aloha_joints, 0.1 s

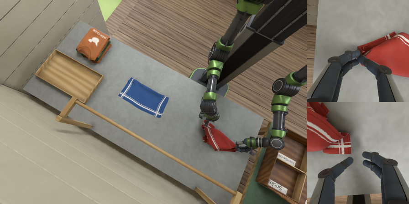R joints -15 11 83 38 -84 103, 518 -33 63, 0 -1 -100, 2 -100 1, 21, tips 0 -20 145, 12 19 146, -12 19 146. L joints 19 9 77 50 -84 58, 586 271 40, 41 -9 -91, -2 -100 9, 0, tips 0 7 144, 12 -3 145, -12 -2 146. Torso joints 742. Base. Camera 867 -321 1157, -23 -8 -97, -50 87 5
[0.325, 0.162, 1.337, 0.879, -1.463, 1.005, 0.00, 0.000, 0.007, 0.144, 0.012, -0.003, 0.145, -0.012, -0.002, 0.146, -0.263, 0.192, 1.443, 0.671, -1.464, 1.803, 0.17, 0.000, -0.020, 0.145, 0.012, 0.019, 0.146, -0.012, 0.019, 0.146, 0.742, 0.000, 0.000, 0.000]

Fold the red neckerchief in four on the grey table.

[0.325, 0.162, 1.337, 0.879, -1.463, 1.004, 0.00, 0.000, -0.016, 0.131, 0.012, 0.015, 0.136, -0.012, 0.017, 0.135, -0.338, 0.248, 1.336, 0.667, -1.381, 1.832, 0.17, 0.000, -0.020, 0.145, 0.012, 0.019, 0.146, -0.012, 0.019, 0.146, 0.742, 0.000, 0.000, 0.000]
